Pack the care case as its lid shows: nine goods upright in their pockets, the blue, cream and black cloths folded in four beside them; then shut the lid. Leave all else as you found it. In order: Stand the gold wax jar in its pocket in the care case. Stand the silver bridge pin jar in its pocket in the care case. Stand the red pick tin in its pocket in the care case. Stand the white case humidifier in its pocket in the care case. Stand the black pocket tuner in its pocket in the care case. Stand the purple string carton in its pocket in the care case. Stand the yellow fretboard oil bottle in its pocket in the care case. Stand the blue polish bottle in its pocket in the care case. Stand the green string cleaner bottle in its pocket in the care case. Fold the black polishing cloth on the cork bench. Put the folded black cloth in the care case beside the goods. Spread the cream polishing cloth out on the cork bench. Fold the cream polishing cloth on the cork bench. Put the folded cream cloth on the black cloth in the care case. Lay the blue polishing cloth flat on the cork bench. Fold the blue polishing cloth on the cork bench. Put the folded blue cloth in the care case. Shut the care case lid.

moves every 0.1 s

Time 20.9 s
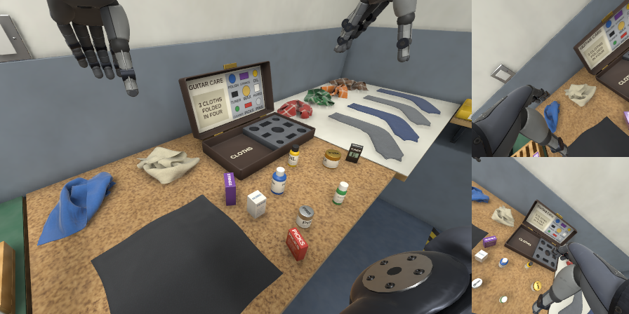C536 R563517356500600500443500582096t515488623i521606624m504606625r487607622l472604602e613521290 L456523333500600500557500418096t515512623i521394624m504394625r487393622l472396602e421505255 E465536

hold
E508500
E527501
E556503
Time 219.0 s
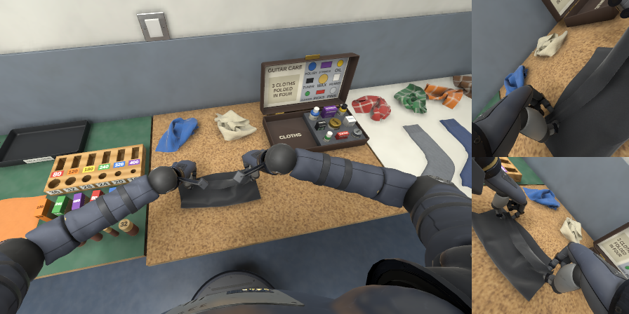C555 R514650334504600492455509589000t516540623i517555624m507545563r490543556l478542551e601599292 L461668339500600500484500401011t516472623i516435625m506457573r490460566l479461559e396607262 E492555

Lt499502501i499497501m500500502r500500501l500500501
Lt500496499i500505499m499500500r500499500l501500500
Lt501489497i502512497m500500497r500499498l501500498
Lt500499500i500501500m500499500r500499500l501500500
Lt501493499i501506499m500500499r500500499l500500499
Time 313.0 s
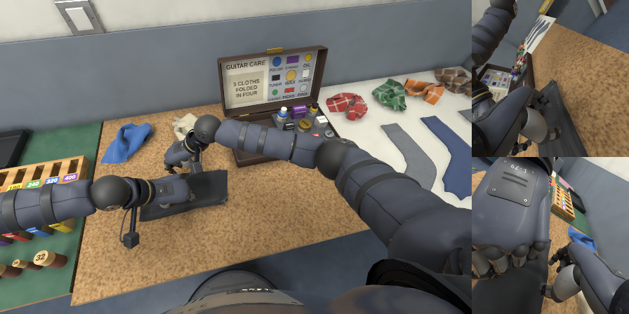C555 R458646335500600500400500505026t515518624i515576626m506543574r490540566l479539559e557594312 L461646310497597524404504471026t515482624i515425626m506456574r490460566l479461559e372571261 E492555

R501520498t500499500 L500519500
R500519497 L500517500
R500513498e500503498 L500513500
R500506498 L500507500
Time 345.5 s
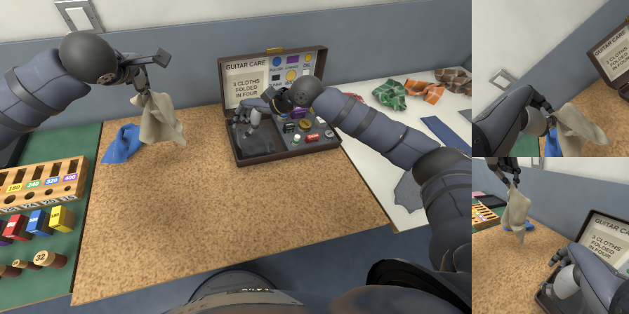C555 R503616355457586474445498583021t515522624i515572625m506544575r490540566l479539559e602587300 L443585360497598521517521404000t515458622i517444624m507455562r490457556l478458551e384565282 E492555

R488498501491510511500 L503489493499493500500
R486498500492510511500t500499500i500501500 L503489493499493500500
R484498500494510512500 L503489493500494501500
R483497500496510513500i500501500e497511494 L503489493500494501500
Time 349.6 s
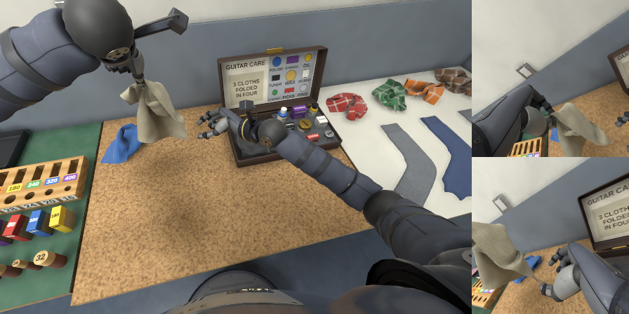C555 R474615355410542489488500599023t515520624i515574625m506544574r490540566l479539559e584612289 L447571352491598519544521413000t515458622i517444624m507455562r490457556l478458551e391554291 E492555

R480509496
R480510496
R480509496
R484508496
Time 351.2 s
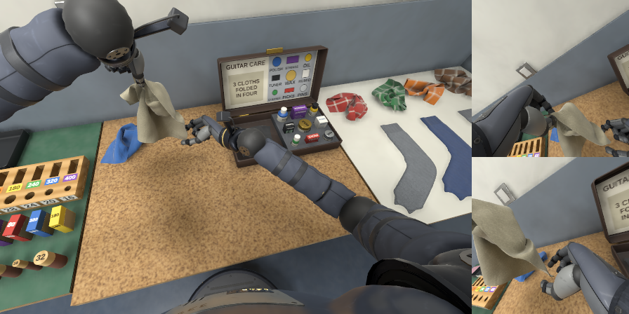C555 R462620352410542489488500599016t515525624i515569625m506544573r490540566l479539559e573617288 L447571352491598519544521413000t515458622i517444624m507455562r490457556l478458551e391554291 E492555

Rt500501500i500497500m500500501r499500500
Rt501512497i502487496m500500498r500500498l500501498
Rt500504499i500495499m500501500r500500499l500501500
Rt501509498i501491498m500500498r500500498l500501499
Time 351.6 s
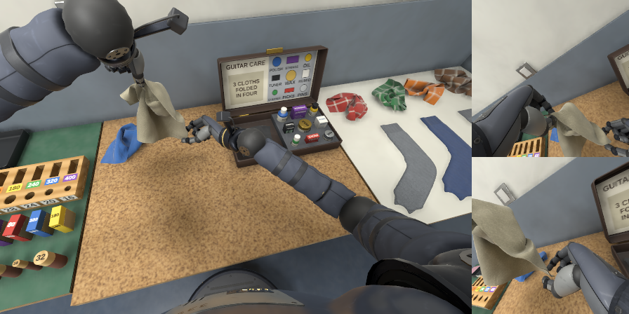C555 R462620352410542489488500599002t516534622i516558623m506544573r490540565l478539558e573617288 L447571352491598519544521413000t515458622i517444624m507455562r490457556l478458551e391554291 E492555

Rt500496502i499505502m500500502r500500501l500500501
Rt501506499i501494499m500499500r500501500l501500500
Rt499497502i499504502m500500502r500500502l501499501
Rt500504499i500496499m500500499r500500501l501500500
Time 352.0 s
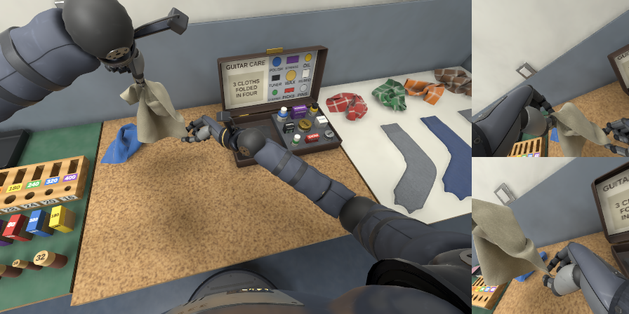C555 R462620352410542489488500599002t516534624i516559625m506543574r490540566l479539559e573617288 L447571352491598519544521413000t515458622i517444624m507455562r490457556l478458551e391554291 E492555

Rt499498501i499502501m500500501l500500501
Rt500506499i500495499m500500499l499500500
Rt502516494i503485494m500500498r500500497l500500498
Rt500501500i500499500m500500501r500500501l501500500
Rt500507498i501493498m500500499r500500498l501500499
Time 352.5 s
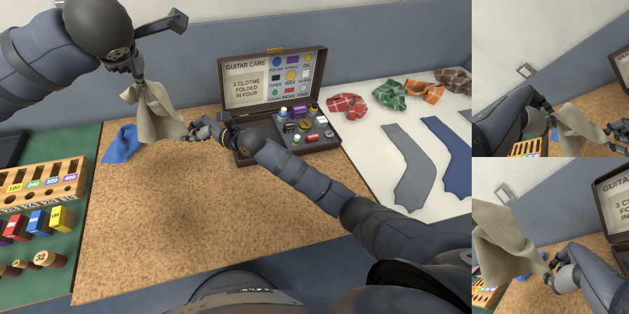C555 R462620352410542489488500599000t516539622i517554624m506543573r490540564l479539558e573617288 L447571352491598519544521413000t515458622i517444624m507455562r490457556l478458551e391554291 E492555

Rt501515494i502486494m500500497r500500497l500500497
Rt503525488i505476487r500500497l500500497
Rt503527487i505474486m500500497r500500497
Rt503527487m500500497r500500497l501501498
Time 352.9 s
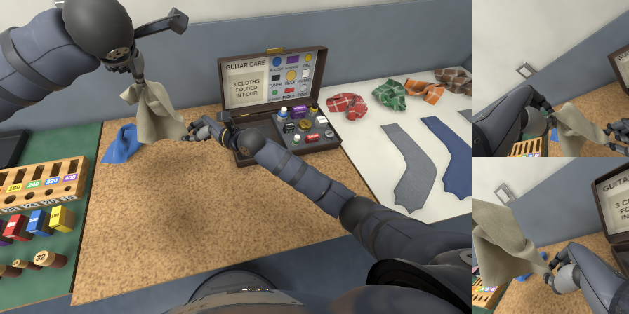C555 R462620352410542489488500599000t516540622i517554624m506544570r490540562l479539556e573617288 L447571352491598519544521413000t515458622i517444624m507455562r490457556l478458551e391554291 E492555

Rm500500497l501501498
Rt503528486i505473485m500500497r500500497l501501498
Rm500500497r500501497l500500498
Rm500500497l500500498
Rm500500497l500501498
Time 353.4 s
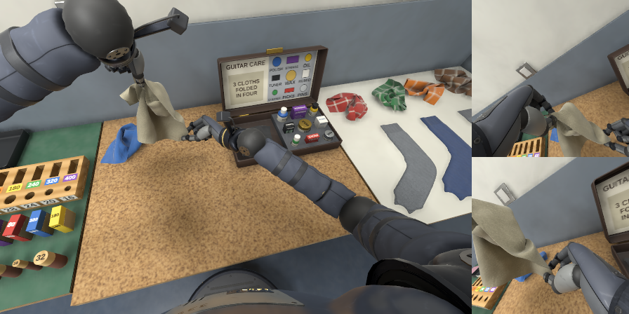C555 R462620352410542489488500599000t516540623i517554624m506544565r490541558l479540552e573617288 L447571352491598519544521413000t515458622i517444624m507455562r490457556l478458551e391554291 E492555

Ri505472485m500501498r499501499l500501499
hold
Rt503528486m500501499r500501499l500501499
R501498500500500499500t503529486r500502499 L499500499
R504494500502500496500i505472484e505495506 L497501499500502500500
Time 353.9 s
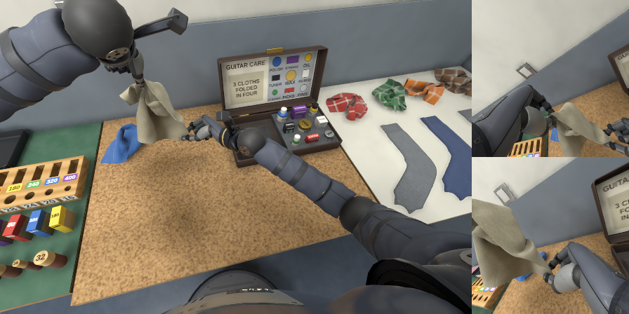C555 R463620352411543489488500599000t516540623i517554624m507545563r490543556l478542551e573617288 L447571351491598519544521413000t515458622i517444624m507455562r490457556l478458551e391554291 E492555

R507488500504499492500e507491510 L493503498500504500500
R510482500506498488500e507487515 L489506497500507500500
R511477500507498485500t503529485e507483518 L486507496500508500500
R512476500507499483500 L485507496500509500500
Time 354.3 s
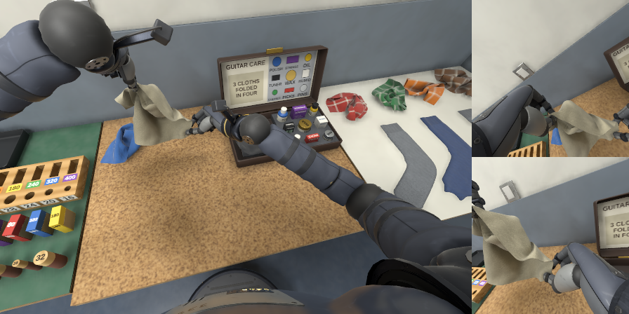C555 R467612353420560492485494599000t516540623i517554624m507545563r490543556l478542551e576612294 L442574350493598519535521409000t515458622i517444624m507455562r490457556l478458551e385556285 E492555

R513476500507498483500 L485507496500509500500
R514476500508498483500 L485507496500509500500
R512475501508498483500 L486508497500509499500
R508474500508499483500 L487511497500509497500
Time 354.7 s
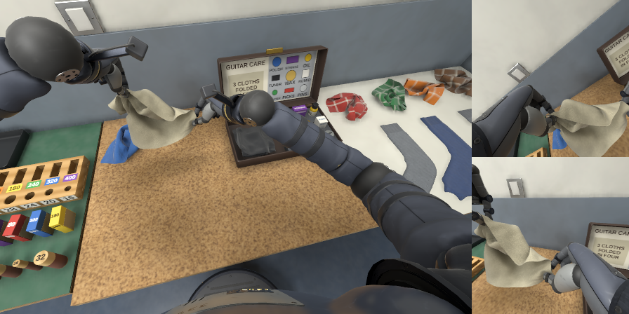C555 R473603353438578498481487597000t516540623i517554624m507545563r490543556l478542551e578603302 L436577349496598520522520405000t515458622i517444624m507455562r490457556l478458551e378558276 E492555

R505473498509500484500 L488514497500510494500
R501471497510501485500 L489518497500511491500
R499470496511501485500 L490521497500511489500
R498470496511501485500 L491522497500511488500
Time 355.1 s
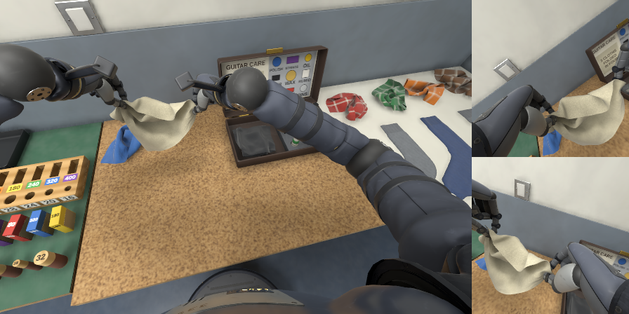C555 R475591352457590512478477595000t516540623i517554624m507545563r490543556l478542551e573593311 L432585348512597519510518402000t515458622i517445624m507455562r490457556l478458551e371562263 E492555

R498470496511501485500e482469521 L491522498500511488500
R498470497511501485500 L491522498500511488500
R498472497510501486500 L492521498500510488500
R498478497508501489500 L493516499500508491500
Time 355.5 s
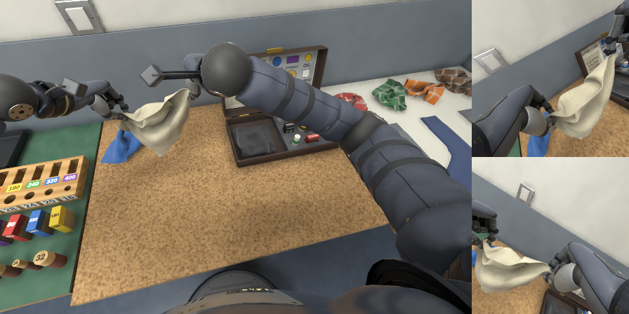C555 R475579352477594527474468591000t516540623i517554624m507545563r490543556l478542551e566581319 L429594347531594516498517402000t515458622i517445624m507455562r490457556l478458551e367564251 E492555

R499485498505501492500 L495511499500505494500
R500493500503501496500
L500501500500501499500
R501500500
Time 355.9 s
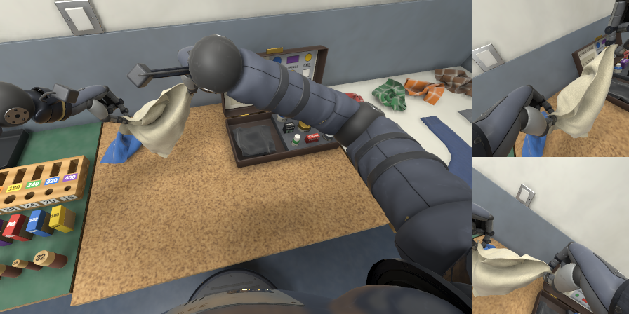C555 R475576352482594530473466590000t516540623i517554624m507545563r490543556l478542551e562576321 L428596347535592514495517402000t515458622i517445624m507455562r490457556l478458551e366565249 E492555

hold
hold
hold
hold
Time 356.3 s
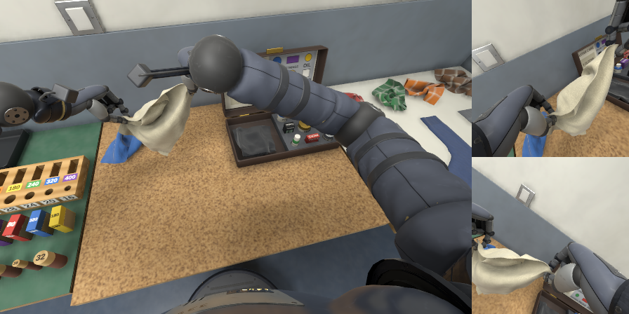C555 R475576351482594530473466590000t516540623i517554624m507545563r490543556l478542551e563576321 L428596347535592514495517402000t515458622i517445624m507455562r490457556l478458551e366564249 E492555

hold
hold
hold
hold
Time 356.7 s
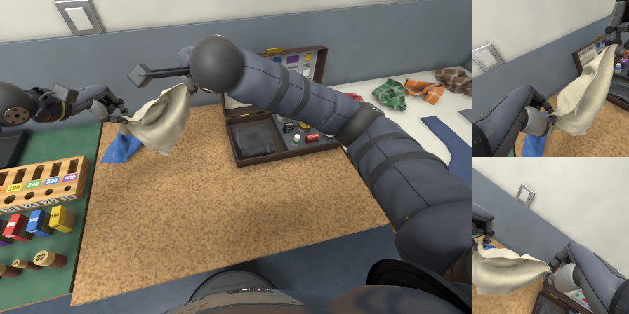C555 R475576351482594530473466590000t516540623i517554624m507545563r490543556l478542551e563576321 L428596347535593514495517402000t515458622i517445624m507455562r490457556l478458551e366565249 E492555

hold
hold
hold
hold
